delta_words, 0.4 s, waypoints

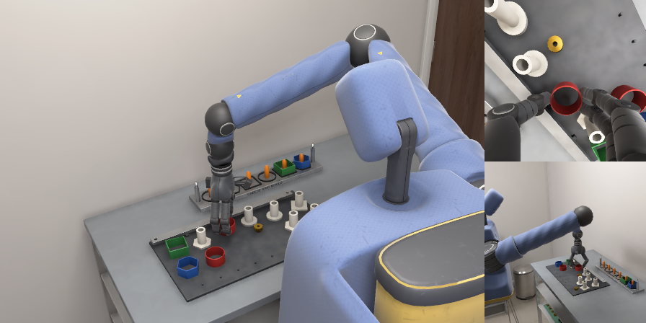R -104 969 1316, -1 100 0, -20 0 -98, 47, tips 0 -36 176, 15 35 178, -15 34 178. Base. Camera 1822, -3 50 87, 100 6 0

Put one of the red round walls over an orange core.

R right 12 up 54 away 25 ccw 5 close 15t500511497i500491498m500492498
